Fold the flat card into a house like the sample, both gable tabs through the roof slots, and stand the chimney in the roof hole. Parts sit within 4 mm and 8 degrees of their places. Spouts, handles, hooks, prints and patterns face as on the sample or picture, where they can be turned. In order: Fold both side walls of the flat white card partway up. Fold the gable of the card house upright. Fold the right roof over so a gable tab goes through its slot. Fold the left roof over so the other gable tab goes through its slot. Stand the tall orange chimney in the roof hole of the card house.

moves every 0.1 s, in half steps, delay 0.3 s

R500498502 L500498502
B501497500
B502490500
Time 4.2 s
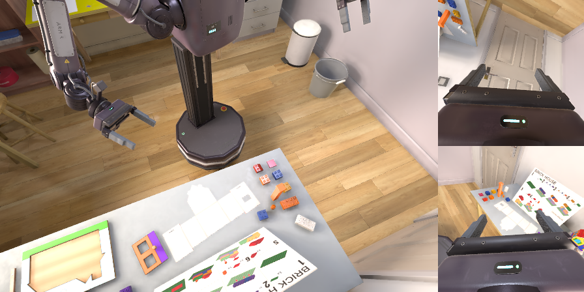C560 R442641341584537461474465410110e401552405 L618615431533571438581513557110e595588544

B504480500
B507470500
L490498495 B509460500
L492498495 B510453501
B511448501
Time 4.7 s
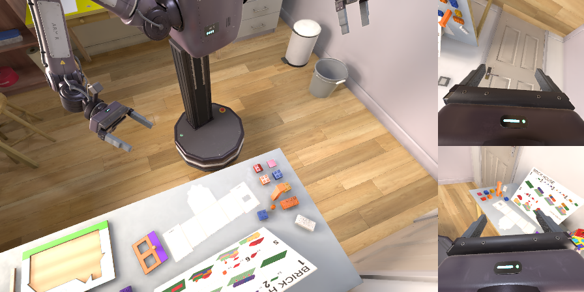C560 R439640337584537461474464410110e398551401 L615615427532571438581513557110e592587541

B513444500
B513441500
B513440501
B513440501
B513443500
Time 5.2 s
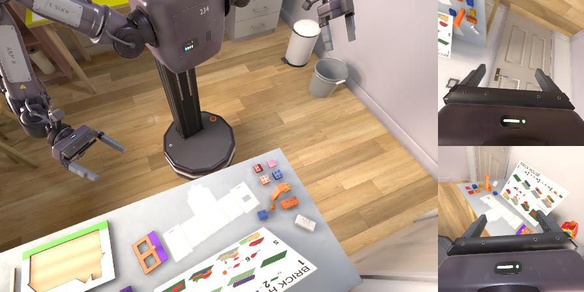C560 R420641315584537461474465410110e381551381 L595615405533571438581513557110e574587520

B512447500
B510453500
B508460501
B507468501
B505478500
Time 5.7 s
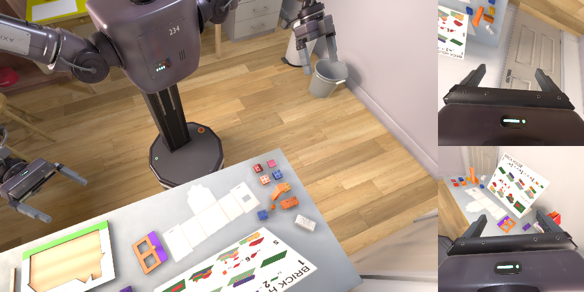C560 R399641289584537461474465410110e360551355 L574615379533572438581512558110e553587495

B503488500
hold
hold
hold
hold
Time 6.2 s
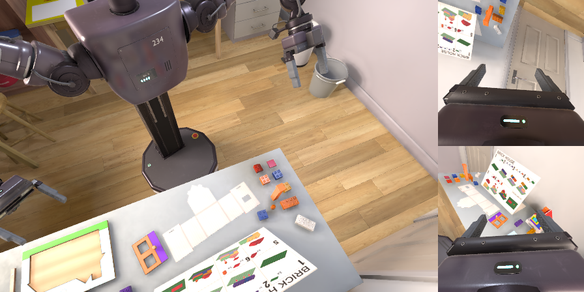C560 R390641279585537462474465410110e350551343 L565615369533572439581512558110e542588483

hold
hold
hold
hold
R500504502500500500494 L498514504502500504494
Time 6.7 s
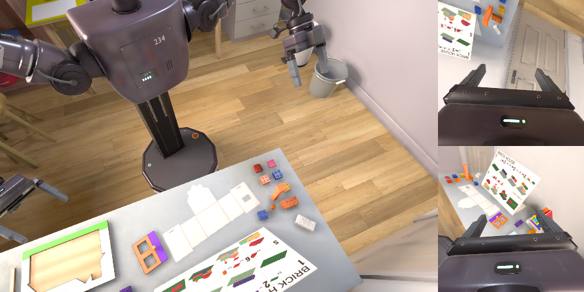C560 R391641280585537461474465410110e350551343 L566615370533572438581513558110e542587483

R498514500502502498500 L494534503503498510500
R496530496504502496500 L490558503504498520500
R497544494506504497500 L483578504503496526500
R501556494510504497500 L479588506505494533500
R505564494512502497500 L475590510505492535500
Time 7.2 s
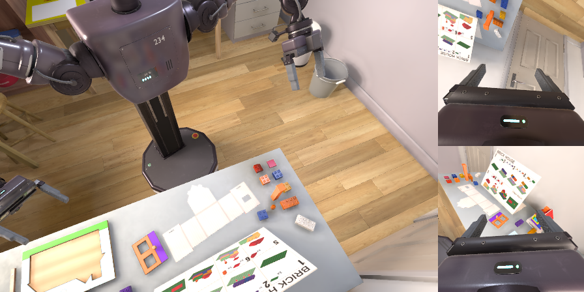C560 R391643279585537461473466410105e349553342 L565620370529574440579516559104e543588483

R513568493512502497500 L473586509505492535500
R521568494512500497500e488528483 L471580507503490534500e505562494
R530564497514498499500e489546469 L471574507502488536500e500550500
R538560500514494499500 L471570507502488536500e496540502
R544556500512492501500 L472564503501488534500e496526502
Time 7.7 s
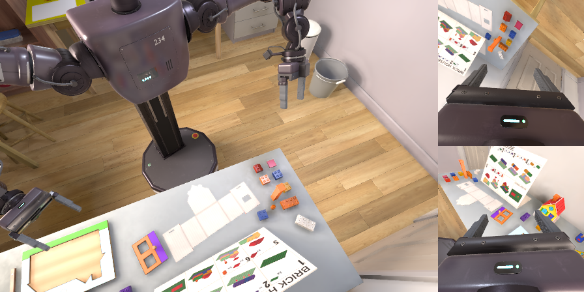C560 R393661277585538463471477407104e343564334 L559644371508583444567537564104e546604481

R552550503512492501500 L470560501501486534500e496520502
R556542503512490503500 L470554495501484534500e498518498
R560538504510488503500 L471552491503484532500e501522494
R566532506510486505500 L471548487503484532500
R568526507509484507500 L471544483503484534500
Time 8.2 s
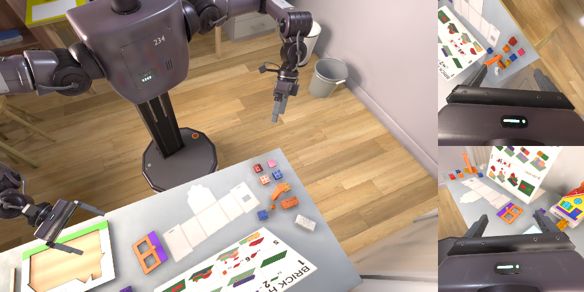C560 R405676276587542474477489403104e340577327 L551663371486582445542555572104e545615481

R568522507507482507500 L470542477503484532500e505544472
R568520507505482507500 L471542471505484533500
R570516507505480509500 L469538465507482533500
R570514507505480511500 L470534459509484531500
R562510506503480510500 L472528455509486527500
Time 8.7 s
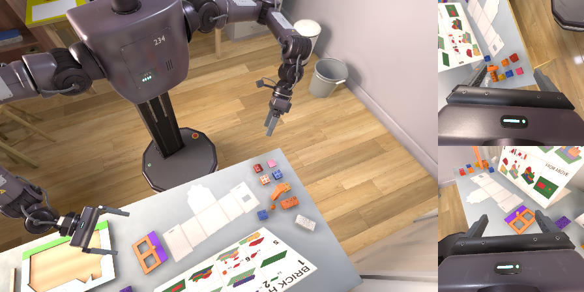C560 R424685277587548491492496400104e339587323 L543676365469577444511561578104e546624477

R552508505501482510500 L474524453510486525500e505538446
R548506505499484510500e501620506 L473522451510486523500e507526444
R551506509499482510500e524624496 L469520443512488523500e508522435
R555508509501478510500e550608479 L466520432516486524500e508520420
R557514510501476514500 L463518422520486524500e509514408
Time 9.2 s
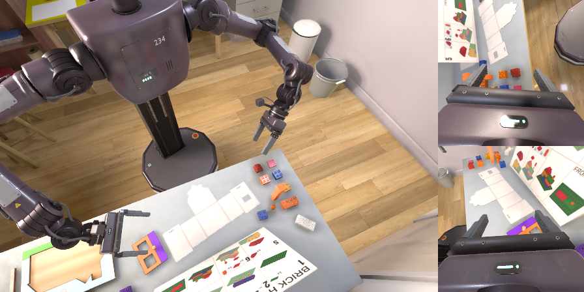C560 R442689278583555508511499401104e338606321 L535685353456572445482553583104e546639463

R557514510497476514500 L458516416522486522500e508506398
R553514509497476514500 L454514415524486518500e500502392
R547516509496478516500 L452512417525486514500e495492387
R546518506494478516500 L450514419527486509500e491480385
R544522506493478513500e580504464 L451518423530486503500e483470382
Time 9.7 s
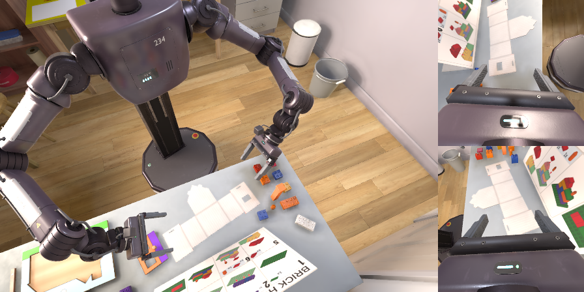C560 R458692279574563524531500405104e351632316 L525691331447570452462531587104e548643441

R540522506493480513500e574492467 L460524436531488495500e477466387
R532520505493482511500e565488472 L473528449529488487500e472462399
R522516506495488510500e550488481 L489528469523488486500e473470425
R512508505495492506500e533490487 L500520484515492487500
R506502505e519492490 L502510496507496493500
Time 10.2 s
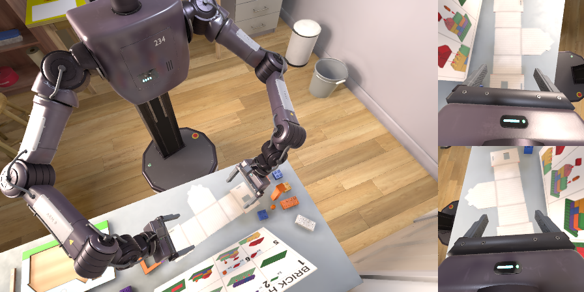C560 R470698280558574534550500414104e372635306 L513697310450580467450504586104e545638410

Re509494495
L500500504
hold
hold
hold
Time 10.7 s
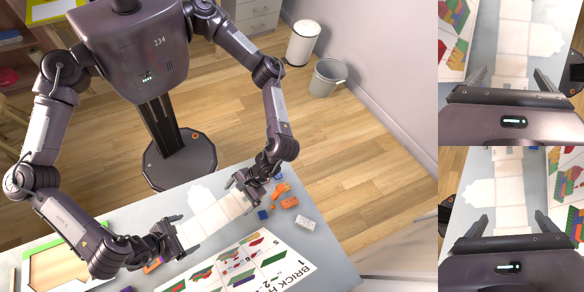C560 R472700281554577535555500416104e378633303 L512701306458587473445500584104e541633399

hold
hold
R501496506 L499496506
hold
hold
L500498504
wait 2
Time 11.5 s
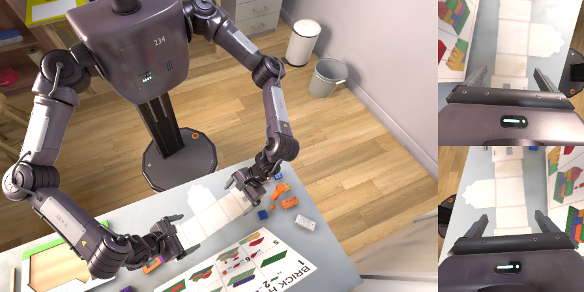C560 R472700281554577535555500416104e378633303 L512700307458586473445500584104e541633399

R500504504 L500504504
R498514504 L498514504
R496526504 L496526502
R496534504 L496534502
R496532504 L498532502
R498522502 L498522504
R498516502 L498516504
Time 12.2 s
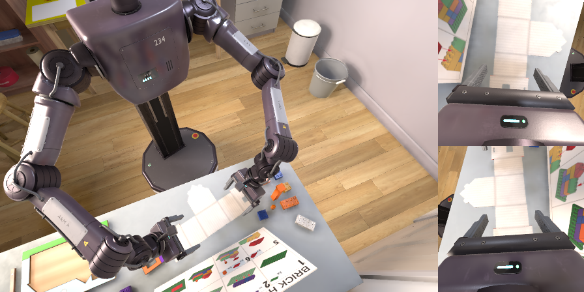C560 R472704281554576535555500416104e378634303 L511704307458586473446500584104e540635399

R500512504 L500514504
R500512504 L500512502
R500512502 L500512502
R500508502 L500508502
L500502504
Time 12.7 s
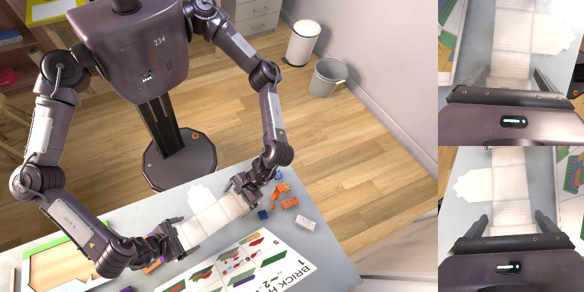C560 R471710281554576535555500416104e379636304 L511711307458586473445500584104e539637399

hold
hold
R500500504500500500483 L500500504500500500483
hold
hold
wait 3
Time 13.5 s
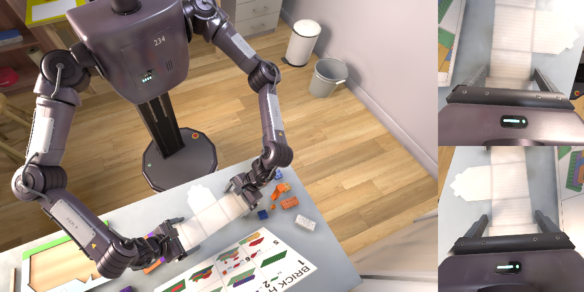C560 R471712281554576535555500416104e380636304 L511712307458586473445500584104e538638399

hold
L500500502500500500495
R500500504500500502495
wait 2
R502494504495500506500 L500492502502500496500
R502484504491500513500 L498484502505500490500
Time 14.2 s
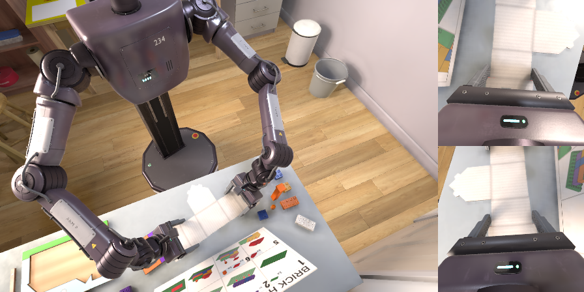C560 R471712281554577535555500416091e380636304 L511712307458586473446500584091e538638398

R505474507488500519500 L496474498507500487500
R509470509486500523500e522468482 L492470497510500485500
R515470511484500525500e532460479 L487468493510500483500
R521470516484500525500e544462480 L479468488510498485500
R524474518486500525500e554466483 L475472488510500485500
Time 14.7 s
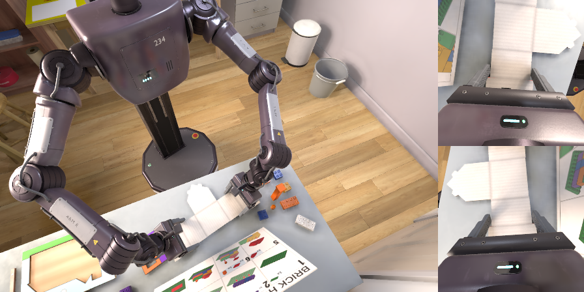C560 R471710281546583530555500416091e380634303 L511710307464590477446500584091e538635396

R524478518486498523500e560468486 L475478488510500485500e466466453
R523482516486498521500e559468490 L477482488509500487500e464464454
R521486516488498517500e557470493 L481486488507500489500e464470460
R517490514493498513500e547476496 L485490492505500492500e471478471
R513494511495498508500e534482497 L488494495502500496500e478482478
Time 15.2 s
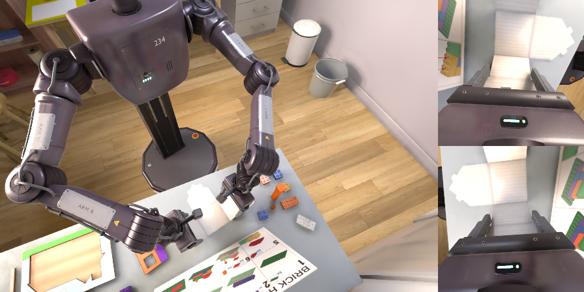C560 R475703284524596516554500416091e390624298 L507703304480597487445500584091e532627386

R505496507e514488499 L496496500e493488491
R498498504502498496500e498490498 L501498506498500504500e508494505
R491496513502500496500e488486497 L498494516498502504500e517492512
R487492529500502500500e488484497 L493490527e521486514
R481492546e484492498 L486492541500504498500e526480519
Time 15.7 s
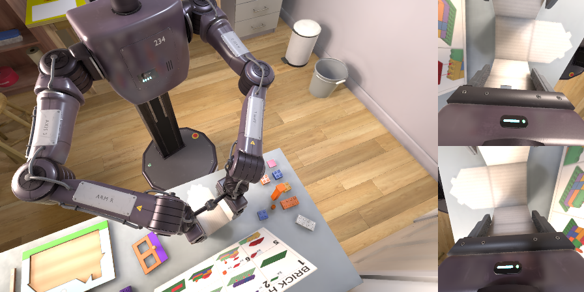C560 R478701286513599508554500416091e399618297 L504701302487599491445500584091e527622380

R478498556500504502500 L483498551500506500500e530480521
R481502550 L485502547e525480516
R487504535500500500500 L489504533500502500500
R492502517500500500500 L494504518
R497502508 L499502508
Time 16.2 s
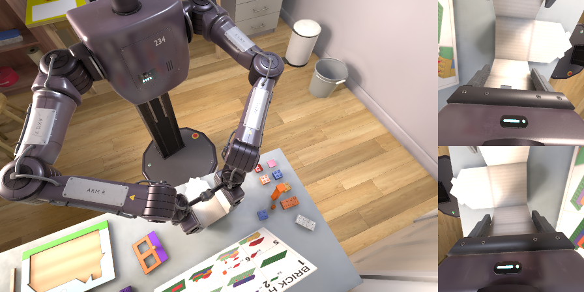C560 R474701294515599509551500414091e393615296 L501700310485598491448500585091e535618385

hold
hold
hold
hold
R500498502500500502515 L500498502500502500515
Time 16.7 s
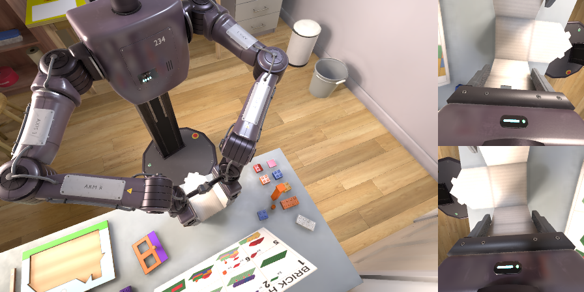C560 R473701299515598509551500414091e391616296 L500701315485598491449500586091e538617388

hold
hold
hold
hold
hold
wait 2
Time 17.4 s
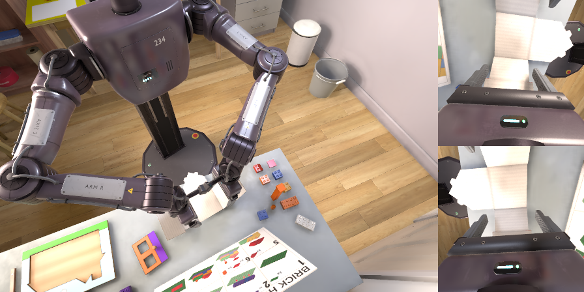C560 R473701298515599509551500414106e391616296 L500701315484598491449500586105e538617388

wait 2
R496496502500500496460 L495498510492502497460
R490490501503500494460 L490498517482506496460
R482484500505500490460 L484496525474508495460
R478478498507500487500 L481494528467510493460
R470474495510502483460 L477494530465510493460
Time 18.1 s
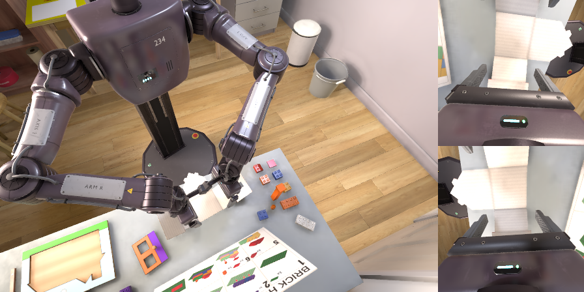C560 R472701298516598509551500414106e390616296 L500701315485598489450502587106e539617389

R465474493510502481460 L477494532467510493460
R467480493512500481460 L479496530467512493460
R470484495512500481460 L479496530465512493500
R472486495510502481460 L479496530464512495500
R472488495510502481460 L477496530464512495500
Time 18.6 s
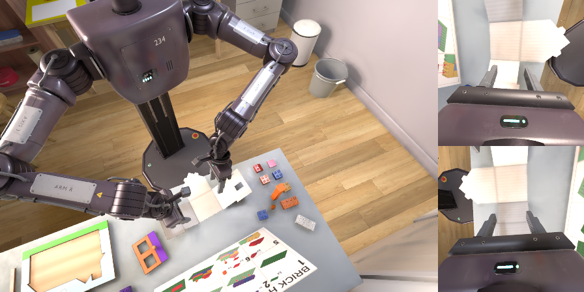C560 R465696297529595516550499413066e374615299 L494700322489592462459531586051e549620404

R472488495512500479460 L477496528465510493500e512516559
R471490493512500479471 L477498526465510493500e509514553
R469492493512502481500 L479498526465512493500
R470492495512502481500 L479498526464512495500
R473492493512500481500 L475500528462512494500
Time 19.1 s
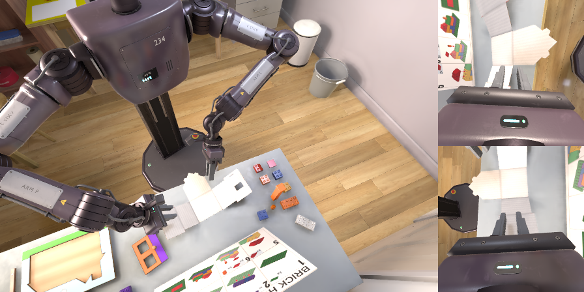C560 R457692295546585526549500413014e358614305 L488699330490575435471560574026e554625422

R471494491510500483500 L471502531463512492500e484550525
R467498489505502488500 L471506531463510492500e475562528
R463502488 L471508529463510492500e471566533
R465510487 L475510526463510492500e469560529
R469520487 L478512522463510492500e470548515
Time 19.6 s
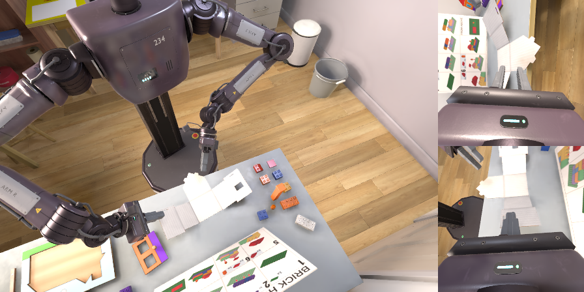C560 R449690292560572534549500413000e349612311 L481700338485552416483583553026e553634433

R481528490 L476516518463512492500
R490532495 L477524514465512493500
R498534502 L482534502467510493500e458552498
R504530504 L487540489469510493500e452554495
R504522504 L490534483478506496500
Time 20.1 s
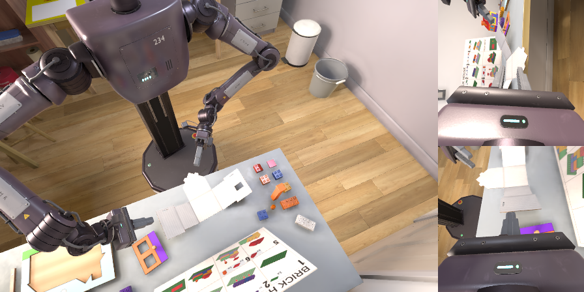C560 R440694288562571534548500412000e346612313 L474704344479521405494597523026e545649438

R502512502 L492520477490504499500
R500506502 L493510473496502500500
L493502473
L492500475
L494500479
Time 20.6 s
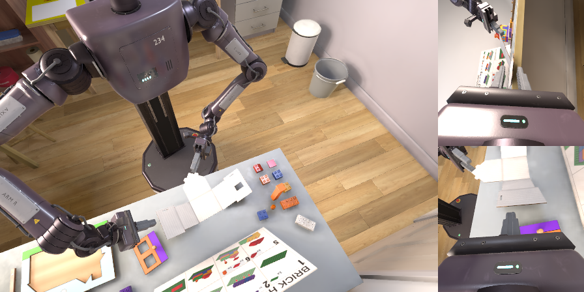C560 R440702288562571534548500412000e349614312 L470713341472500404500600500026e534660435

L497498490
hold
hold
hold
hold
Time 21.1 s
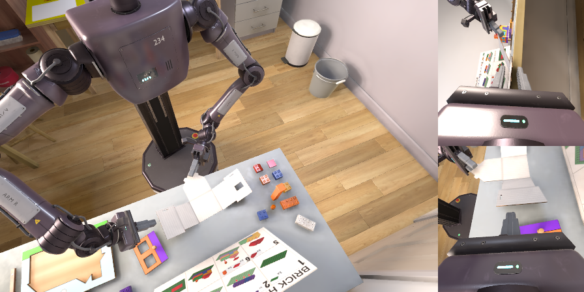C560 R440702288562571534548500412000e349614312 L468713335472500404500600500026e532662432

hold
hold
L502500500
hold
hold
hold
L500498502500500500474
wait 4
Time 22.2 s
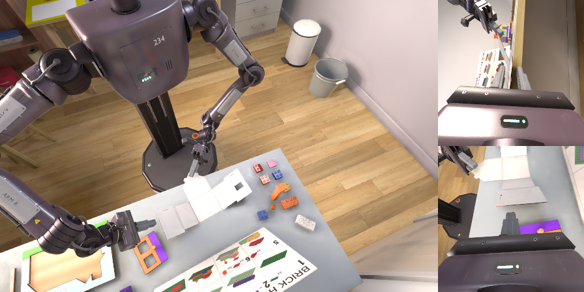C560 R440702288562571534548500412000e349614312 L469713334472500404500600500026e532662432

hold
hold
hold
L500494502506500503500
L500488502515500508500
L502480500523500514500
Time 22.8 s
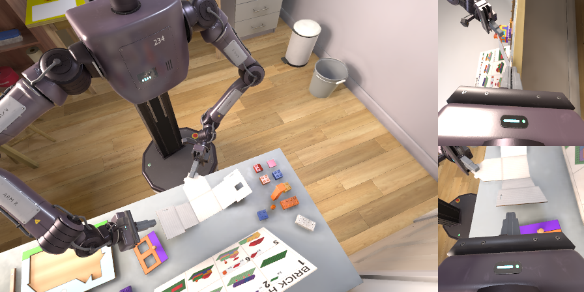C560 R440702288562571534548500412000e349614312 L469713334472500404500600500001e532662432

L502474500529500517500
L502472498532500517500e542456502
L502472496534500517500e540454498
L505472494534500519500e536454499
R502498504 L507474493532500519500
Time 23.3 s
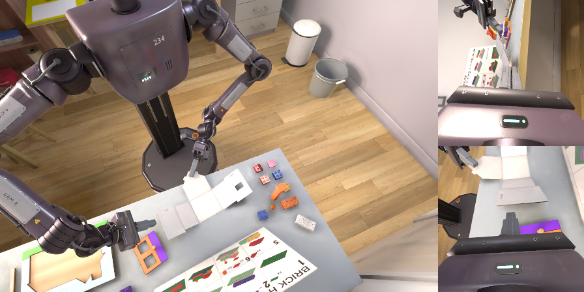C560 R440702288562571534548500412000e349614312 L469708334471515405489597519001e538656433

R507500507 L507474491532500519500
R517502512 L507476489534502519500
R529498517500498500500 L507478487534502519500
R536494522 L508478485534500519500
R540484524 L510480485534500519500
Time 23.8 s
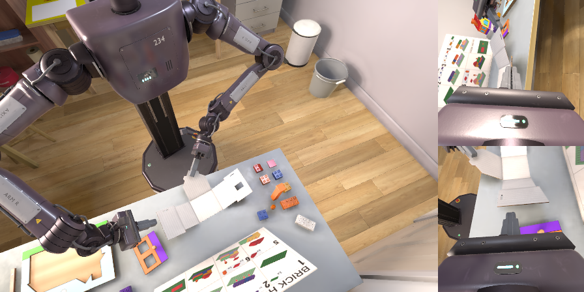C560 R441703289562571534548500412000e349614312 L470701331467539414472583548001e548644433

R542472526 L511482485534502519500e513460469
R544464526 L511484485534502517500e510462463
R546462527 L510484483534500517500e504470460
R547464529 L508486481532500519500e500474460
R547472531 L508488481532500521500
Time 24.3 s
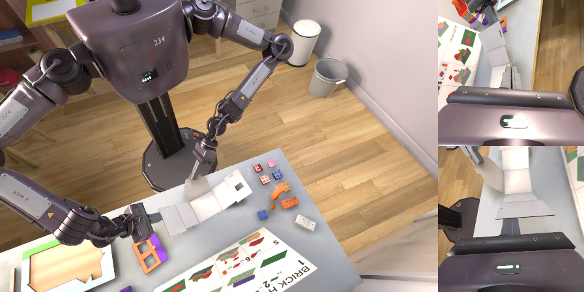C560 R452698295562571534549500413000e351616310 L473696326457558430460557572001e553633428

R549478531 L508490479532500521500
R547480529 L510492479532500519500
R540486524 L512496481529502517500
R534492521 L510498485525502514500
R527496517 L507500489519500512500
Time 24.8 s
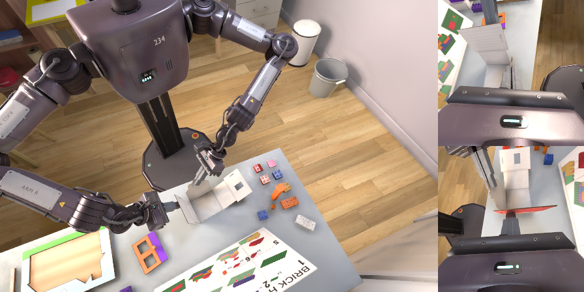C560 R465691302561571534549500413000e355616307 L477692320447568450453524585001e553626418

R519500512 L505500492513500507500
R513500509 L502500496508500505500
R511500509 L502500498506500503500
R509502509 L500500500504500502500
R505502507
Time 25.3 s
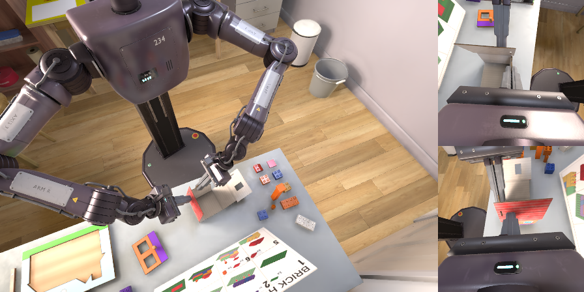C560 R472690306562571534549500413000e360618305 L479692316439571465452502588001e550624409

R504500504 L500500502502500502500
R504500504 L500500500
L500500500502500502500
R504502504 L500500500502500502500
R506504505
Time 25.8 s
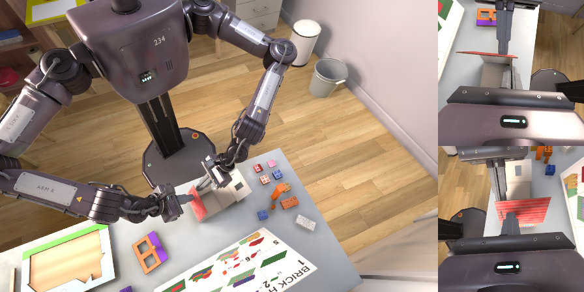C560 R474690307562571534549500413000e361619304 L479692316437570467452498588001e549624407

R507504507 L500500502500500500500
R507506507 L500500504498500500500
R507506507
L498500504
R502502504
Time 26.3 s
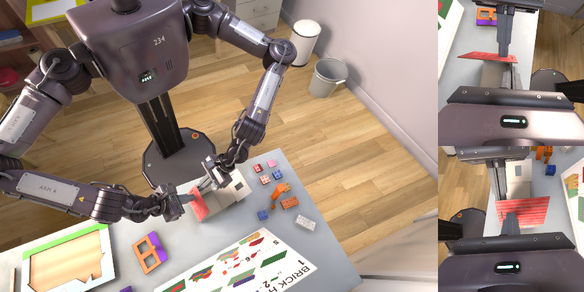C560 R475691307562571534549500413000e362619304 L479692315437571467452498587001e549624407

R502500504
R500498504
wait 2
L498500504498500500511
hold
L500500502
hold
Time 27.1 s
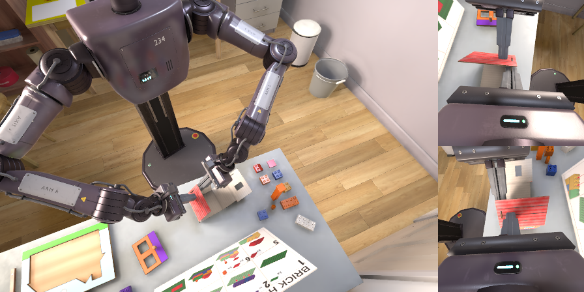C560 R476691308562571534549500413000e363620304 L479692316438571466451499587001e549624407

hold
hold
L509488507
L521478512
L544472522
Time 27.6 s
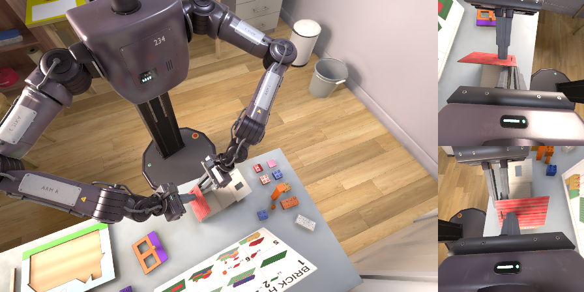C560 R476691308562571534549500413000e363620304 L479692316438570466452499587012e549624408

L565472532e522474538
L583484536e522474542
L591500537e518482544
Re504494496 L595510535
L593514535
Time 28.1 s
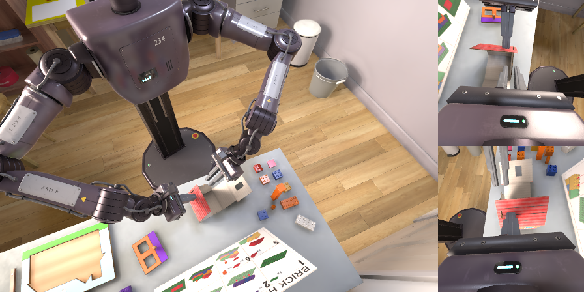C560 R476691308562571534549500413000e363620304 L491686321438570466451499587012e553620414

L583512532498500498500
L571514531
R498500502 L559522530
L548530527
L529542517
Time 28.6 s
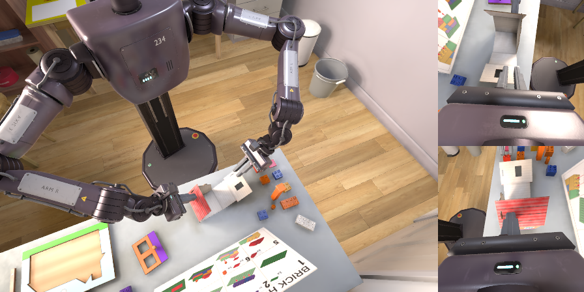C560 R476691308562571534549500413000e363619304 L515689330438570465451500587012e557616426

L506550505
L483542492
L468526481
L456502474
L448478473500500500500
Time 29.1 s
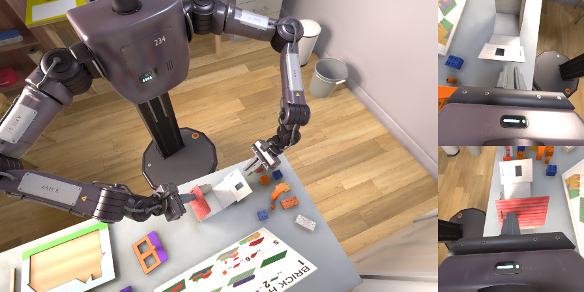C560 R476691308562571534549500413000e363619304 L524700334438570466452500587012e557619428

L446462473e496490476
L444456473
L443456470
L441466470
L441474470
